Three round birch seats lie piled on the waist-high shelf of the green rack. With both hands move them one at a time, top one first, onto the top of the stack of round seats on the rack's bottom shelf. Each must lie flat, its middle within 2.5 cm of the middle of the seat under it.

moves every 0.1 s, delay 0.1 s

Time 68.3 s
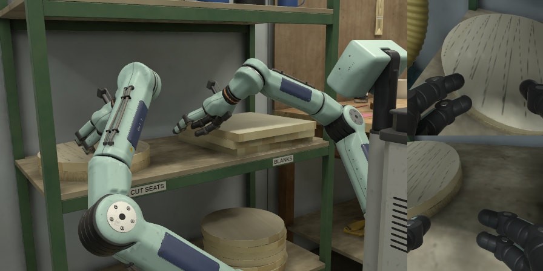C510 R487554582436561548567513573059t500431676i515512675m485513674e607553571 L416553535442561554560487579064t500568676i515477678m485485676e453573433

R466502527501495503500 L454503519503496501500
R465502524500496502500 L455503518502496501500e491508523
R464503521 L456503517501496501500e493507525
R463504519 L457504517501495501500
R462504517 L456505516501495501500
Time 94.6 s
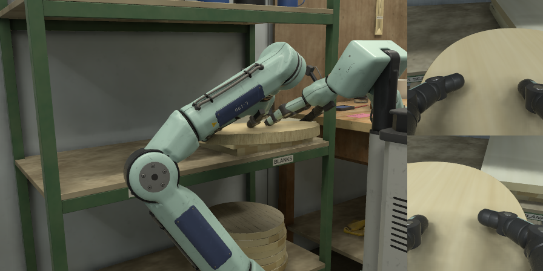C510 R565547547445559559575505566094t500431677i515512675m485582678e649551568 L523547520468558574590494544097t500567679i515477678m485417678e472552447

R505547487501501499500t500500499 L518548497499504502500
R497550490501501500500t500498500 L509551501499505502500
R492551492t500495500 L504552504
R491550493502500500500t500497501e484506512 L504551504500505502500
R491550494501500500500t500501500e482505510 L504551504500505502500
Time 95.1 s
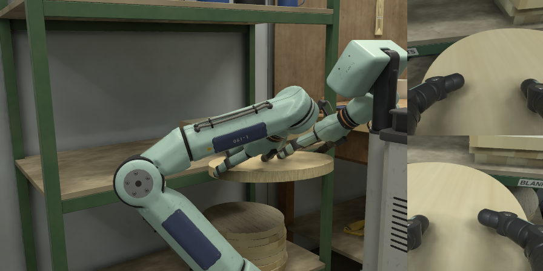C510 R568572545447559561578505562097t500428676i515512675m485581678e645557577 L525572519469559575591495541101t500571678i515477678m485417678e461561458

R490550495501500500500t500503501e475506513 L503551505
R487548502t500504500e470511517 L500548512499504501500
R482541511t500504501e475517520 L496542520
R476526526e490525524 L491527533
R471511537501495500500t500502500 L488512543500501502500t500495496
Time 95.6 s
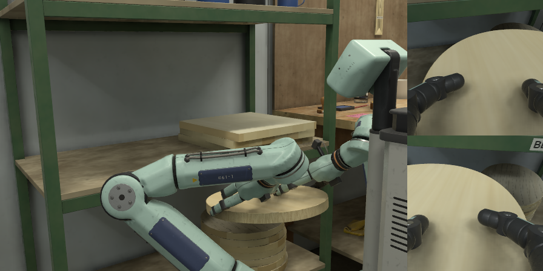C510 R565598549450559563580504560094t500430677i515512675m485581678e636566587 L521598523471559576592495539102t500572678i515477678m485418678e452575470

R468503543t500499500 L486503549t500499495
R469503545502495501500 L486502550501501502500t500499495
R471506545503494501500 L487506549t500499498
R474512544503493502500t500499499 L491511549502503502500t500499502
R478518541504493502500t500498499e509547522 L494517548503504502500t500492505
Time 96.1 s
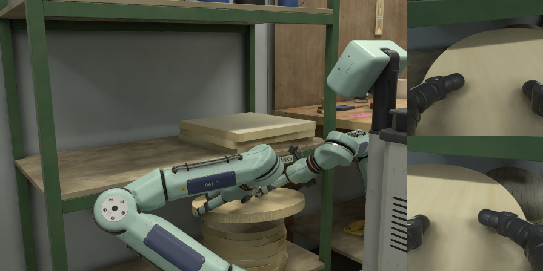C510 R553604573447560560577505564094t500430677i515512675m485580678e645586599 L510604546469560574591495542100t500570673i515477678m485418678e447584473

R482524539504493502500t500497499e512551520 L497523546504505503500
R485529536504493502500 L500529544504507503500
R488531534504492503500t500498500 L502532542503508503500t500502500
R489532532504492503500e527550504 L504534541503509503500t500508499e494536523
R490533532504492503500t500505501e528549500 L505533542504509503500t500512498e495536521
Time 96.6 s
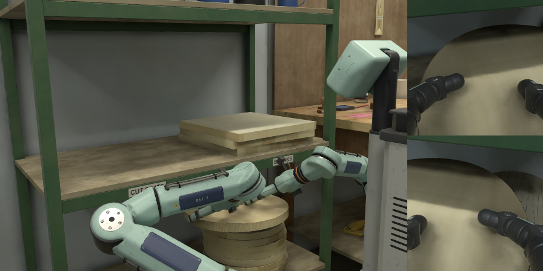C510 R548621595440557557571505570097t500427676i515512675m485580678e657614606 L504621567472557578593495537097t500567677i515477678m485418678e442600481

R490531532504492503500 L506532543504509503500t500513498e498524516
R492529534504493503500t500504500 L507528544503509503500e500522516
R494525534504494503500t500501500 L510524545503509503500t500502500e501526521
R497522534 L513520548504509502500e504530526
R500516534503496502500 L516514549504509502500t500479501
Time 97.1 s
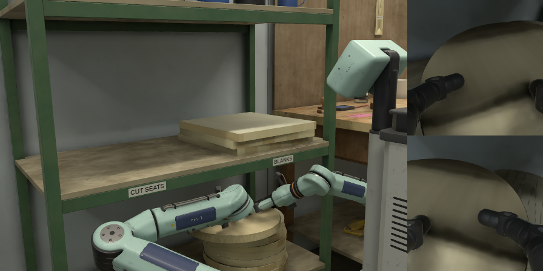C510 R547638615436553555567504574092t500432677i515512675m485579678e669640603 L503638587477553581596496529109t500580675i515477678m485420678e442614489

R501511534503497502500 L517509549503509502500t500476502
R503506533503498502500 L520504549503509502500t500474501
R504502532503499502500 L521501549503509502500t500482500e515513530
R505500531502499502500 L523499548503509502500t500495501e516499527
R505498530502499501500 L523498548503509502500t500508501e517499527
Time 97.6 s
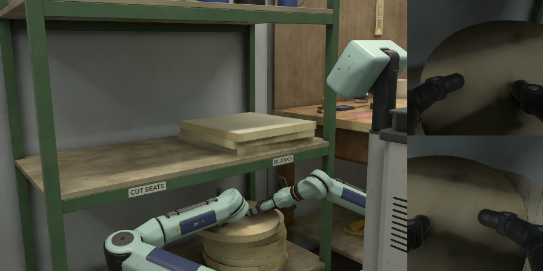C510 R553644637437551558569504572091t500431677i515512675m485577679e676651597 L507644610483551584597495522084t500555677i515477678m485420678e447621502

R506497530502500501500 L524497548502509502500
R504497530503500501500 L525497547502509502500
R504498530503499502500 L526496547503509502500e522504529
R503499528503499502500 L526498545503509502500e522496526
R500504522502499501500 L524502538
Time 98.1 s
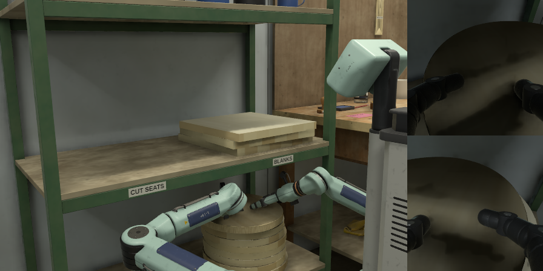C510 R562646659440550563574504567091t500431677i515512675m485577679e679654595 L512646635490550586599495515089t500563678i515477678m485425679e456622514

R496508514 L522506528502507502500t500513497
R492511504 L519509516t500519495
R489511496502496501500 L517510508t500522494
R487510492 L516508504t500516496
R487509492 L516506503t500503501
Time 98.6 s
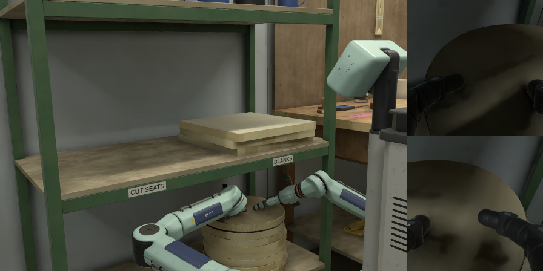C510 R565651665442549565575503566090t500431677i515512675m485576679e680659593 L514652642491549586599497513109t500583673i515477678m485426679e459626519

R487509492t500499500 L516506503t500487505
Rt500497500 Lt500480506
Rt500495500 Lt500473505
Rt500494500 Lt500471503
Rt500493500 Lt500471502
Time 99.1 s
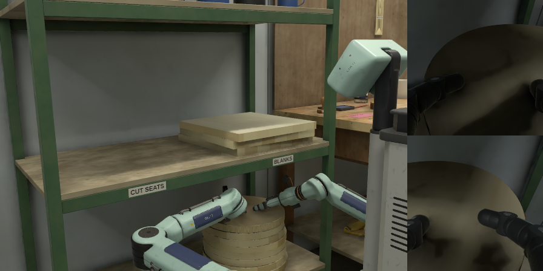C510 R565652665441547566576502565091t500430677i515512675m485574679e680660593 L514652642492548587599496512103t500576676i515477678m485424679e458627518

R487509495499497500500t500492499 L511507503
R491508500499500500500e492506503 L504507503
R495508504498503501500 L498507503499504502500
R497507507496505502500 L493506503499502500500
R499506509496506504500t500517501 L491506503500501499500
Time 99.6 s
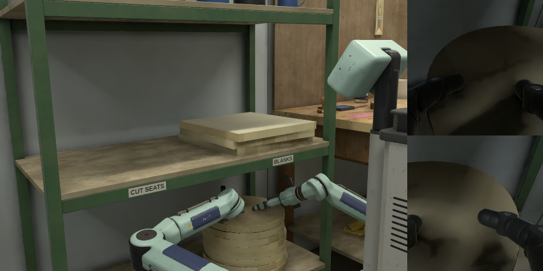C510 R567652667445547569579502561094t500421676i515512675m485561680e679660593 L512652642493548588599494511082t500560677i515477678m485434680e456628515

R501506509496507505500t500521501e496500502 L491505503500501499500
R502505509496507505500t500520500e500494502 L490505502500501498500t500520497
R504504509495507505500t500506500e503488502 L489504502500501497500t500522496
R505503509496507505500t500493501e506485501 L489503502500500496500t500522496
R506502509497508505500t500489500e505484501 L488501501500499496500t500510498
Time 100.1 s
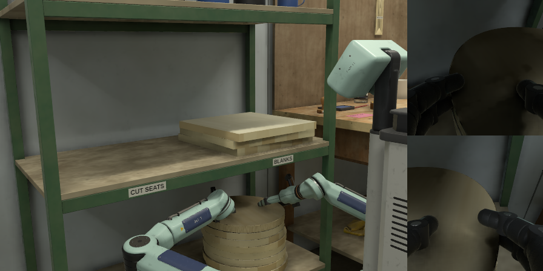C510 R572652674454548575587510548060t500441677i515512675m485534679e680654594 L503653642493548588599489513080t500574675i515477678m485466680e453631511

R509502510497509505500e507482500 L486500499500499496500t500496501
R513501510498509503500t500497499e506480500 L483499496t500490502
R514495509499508502500m500490497e509474499 L483495494t500490502m500510496
R512488507500507501500e506474500 L486488495
R508483504500505500500m500498499e501478502 L491483497m500502499
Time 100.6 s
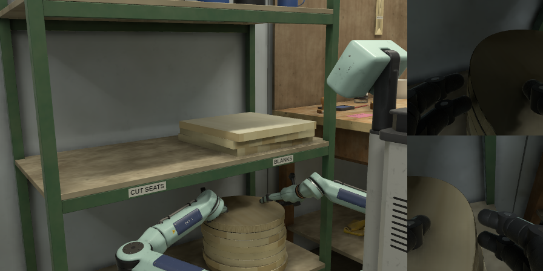C510 R578651679463548580593515534058t500432676i515512675m485513674e684643594 L495652640494548588598485515065t500570676i515477678m485487674e449632506

R504482501e500482502 L496481499
R501486500e501489501 L499487500
L500494500
hold
hold
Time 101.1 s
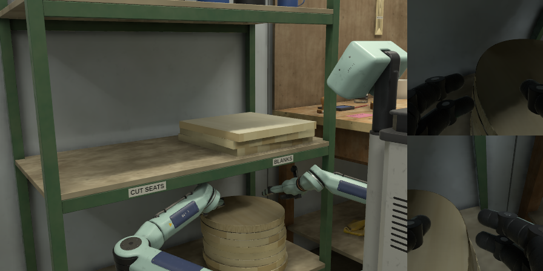C510 R579645679465548581594515531058t500432676i515512675m485512674e683638595 L494645639494548588598485515064t500569676i515477678m485488674e449628506

R500500499 L500500498
R497500493500499500500 L498500492500499500500
R493499486500498500500 L496499483
R488498477500498500500 L493498471499498500500
R484498469499497500500 L491498461499497500500
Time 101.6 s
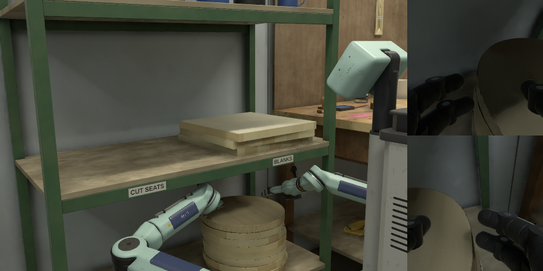C510 R577645675464548580593515533058t500432676i515512675m485512674e684637595 L493645634493548587598485516064t500569676i515477678m485488674e446627501

R481498463499496500500 L491497455499496500500
R480498461499496499500 L490498452499496499500
R480498461499496499500 L489498451499496500500
R480498461499496499500 L489499450499496500500
R480498460499496500500 L490498451498496500500e488493463
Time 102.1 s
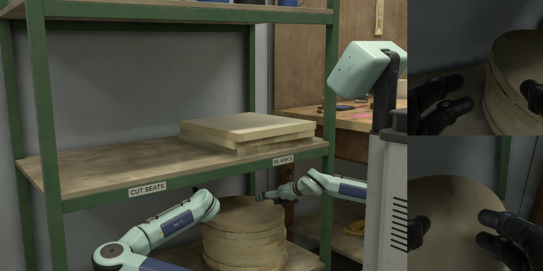C510 R568644656459549577591515539058t500432676i515512675m485512674e681631596 L487644610487549586596485523064t500569676i515477678m485488674e438622482

R480497460499496500500 L490498451498496499500e490492462
R484496460497496499500 L492496451497496499500e492488462
R487494459496496498500 L494494450496496499500
R493491457495497497500 L499491451494497499500
R498490456493498496500e488472502 L503490453492498499500
